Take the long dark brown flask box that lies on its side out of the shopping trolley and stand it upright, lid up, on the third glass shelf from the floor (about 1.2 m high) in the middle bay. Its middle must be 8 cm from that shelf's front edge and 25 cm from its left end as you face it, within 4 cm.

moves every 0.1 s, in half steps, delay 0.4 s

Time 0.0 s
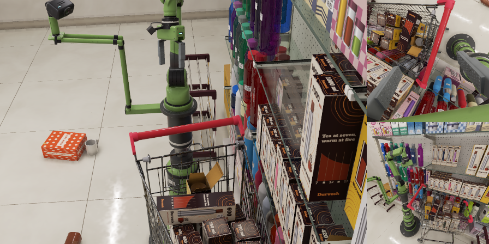C534 R481701643498595469432522570104

hold
R499504491499500503500
R496510479500502507500
R494520459498504513500
R494530440499506517500
R496542425497508523500
R500550416497510525500
R503556414495510526500
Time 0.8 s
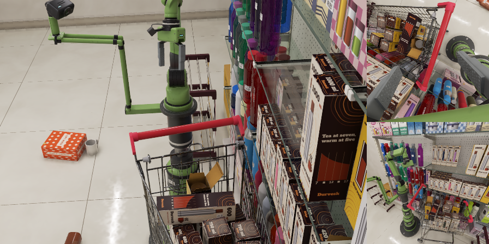C534 R480703640495595469432520571104

R505562412496512524500
R504566415496514521500
R502570419498518520500
R501572425498518515500
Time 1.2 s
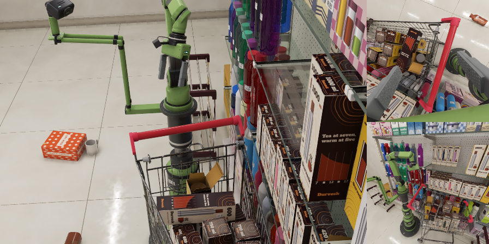C534 R480711624478592468434510575104

R500574427498520513488
R501578429498522508500
R503582432497522507500
R503584437498522504500
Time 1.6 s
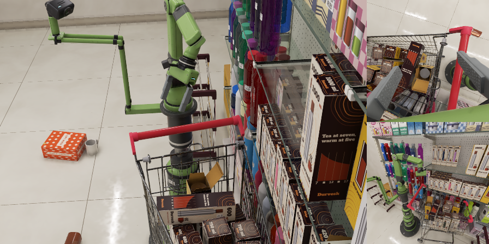C534 R481725607460587471442501581104

R503586440498524501500
R504588441498526497500
R504592446498526497500
R506594452497526495500
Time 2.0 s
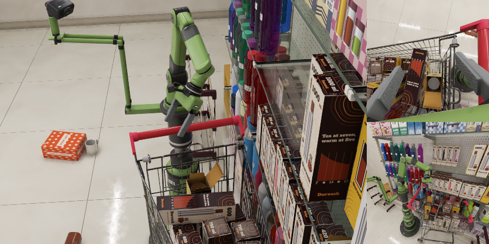C534 R481742593451584477455499589092

R506598456497526495500
R504600460499524494500
R502602466500520496500
R503596475501516497500
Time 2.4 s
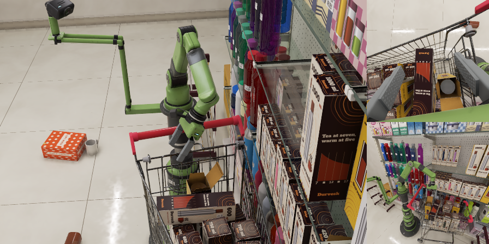C534 R482760581448584485472500596092

R504586483501512497500
R503566489501508497500
R500546493502504499500
R501526497
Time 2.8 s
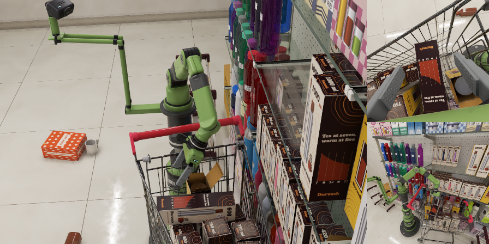C534 R483781574449586493489501599092

R500512500
hold
hold
R500500500
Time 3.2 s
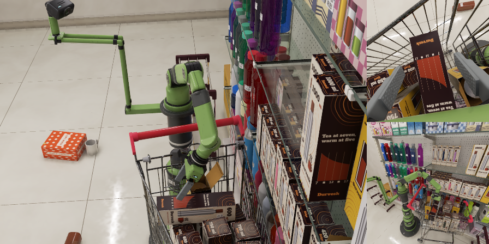C534 R483794571450586497494500600092

R501512497
R502526496
R502544496
R502556496
R502566499
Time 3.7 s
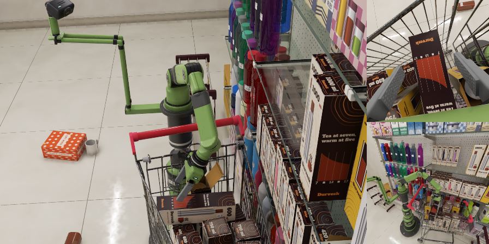C534 R483795571450587497494500600092

R502572499
R502564499
R500552500
R500536500
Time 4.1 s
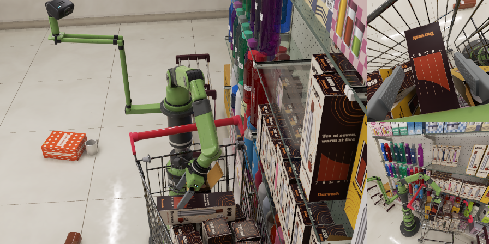C534 R483804571450586497494500600092

R500524500
hold
hold
R500500500
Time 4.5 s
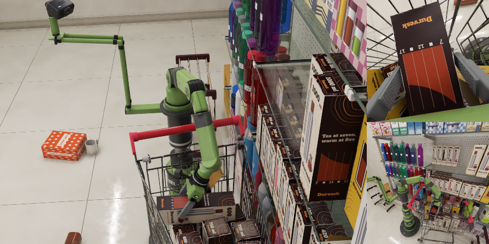C534 R484817571450586497494500600092

R500500500500500500477
hold
hold
hold
hold
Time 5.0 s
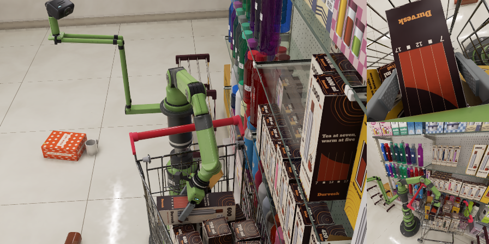C534 R484819571450587497494500600092

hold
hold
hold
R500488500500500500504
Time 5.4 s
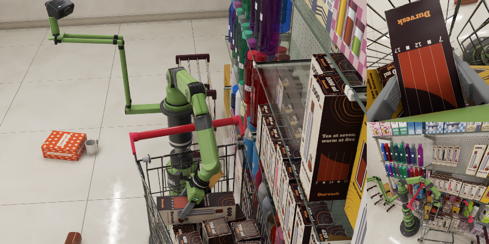C534 R484819571450586497494500600077

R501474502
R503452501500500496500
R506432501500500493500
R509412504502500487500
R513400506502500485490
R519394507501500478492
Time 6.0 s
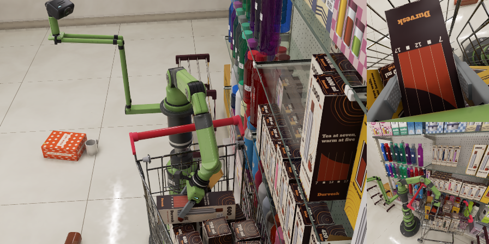C534 R483817571450586497494500600076

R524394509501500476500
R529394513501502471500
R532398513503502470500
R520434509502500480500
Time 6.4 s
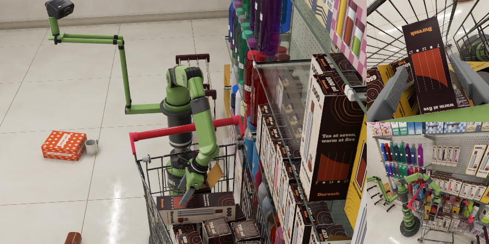C534 R485800571457590497494500600077

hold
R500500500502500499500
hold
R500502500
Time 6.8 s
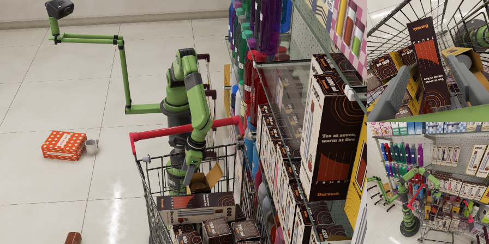C534 R491778574475597498495501600070

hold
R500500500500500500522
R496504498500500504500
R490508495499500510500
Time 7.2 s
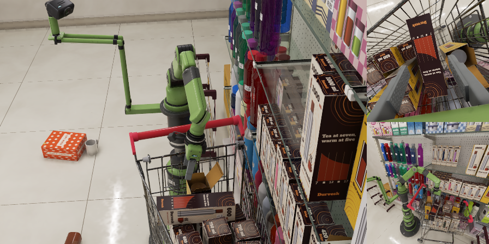C534 R492775574479598498494500600070

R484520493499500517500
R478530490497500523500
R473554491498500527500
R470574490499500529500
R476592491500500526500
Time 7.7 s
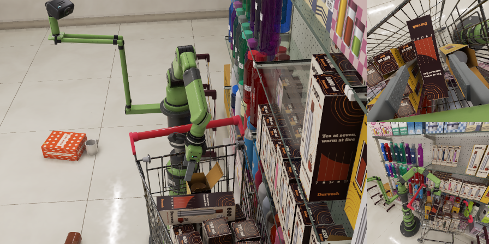C534 R491776574476597499494500600078

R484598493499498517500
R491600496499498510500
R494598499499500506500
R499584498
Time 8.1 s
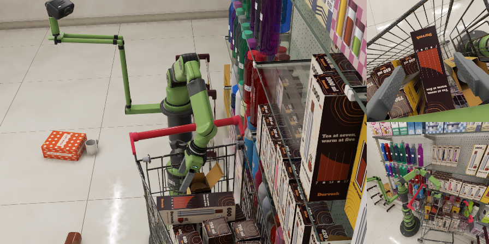C534 R486786572459591498494500600092

R500572500500500500500
R499550498
R500534500
R500518500
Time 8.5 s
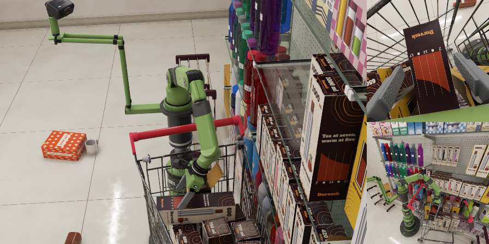C534 R483806571450587497494500600092

hold
hold
R500500500500500500478
hold
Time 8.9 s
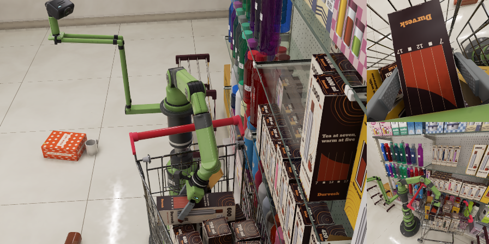C534 R483818571450587497494500600092

hold
hold
hold
hold
hold
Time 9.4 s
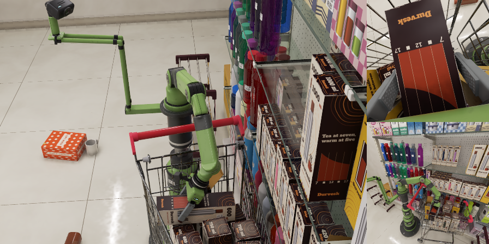C534 R483819571450587497494500600091

R500498500500500500493
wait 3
R500498500500500500504
hold
hold
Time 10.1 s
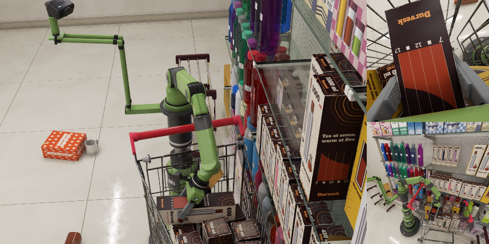C534 R483819571450587497494500600076

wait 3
R502498499
hold
hold
R500486500
R500472500
R503452501501500497500
R506432501500500493500
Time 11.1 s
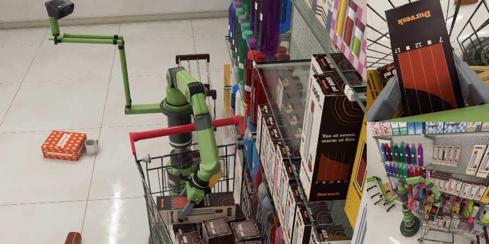C534 R483819571450587497494500600076

R511410503502500487500
R515398505501500483500
R520392509501502478500
R523392511501502476500
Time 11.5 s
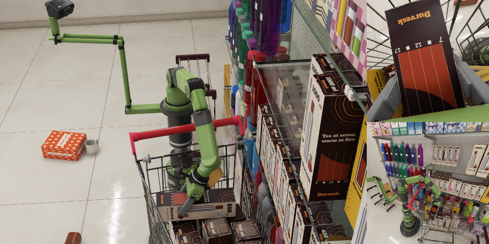C534 R484812571451587497494500600076

R530392510501500471500
R532392511502500468500
R536392513502500466500
R540394515502502466500
